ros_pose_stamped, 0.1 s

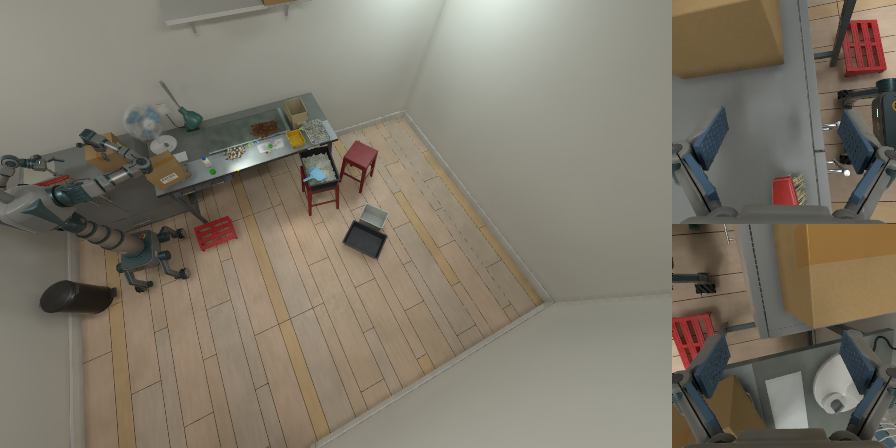R 467 -235 990, 24 28 -93, 97 0 25, 96. L 467 65 949, 14 -69 -71, -98 1 -19, 96. Base. Camera -1065 -1355 2327, 36 -17 -92, -32 -94 5
right_pose: {position: {x: 0.4666, y: -0.2355, z: 0.9904}, orientation: {x: -0.681, y: -0.708, z: -0.186, w: 0.010}}
right_gripper: {position: 0.0960}
left_pose: {position: {x: 0.4673, y: 0.0649, z: 0.9489}, orientation: {x: 0.626, y: -0.681, z: 0.324, w: 0.198}}
left_gripper: {position: 0.0960}
base: {forward: 0.0000, left: 0.0000, turn_left: 0.000}

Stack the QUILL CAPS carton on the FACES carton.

right_pose: {position: {x: 0.5040, y: -0.2684, z: 0.9787}, orientation: {x: -0.671, y: -0.717, z: -0.187, w: 0.009}}
left_pose: {position: {x: 0.5016, y: 0.0472, z: 0.9344}, orientation: {x: 0.634, y: -0.673, z: 0.330, w: 0.193}}
base: {forward: 0.0002, left: 0.0001, turn_left: 0.000}
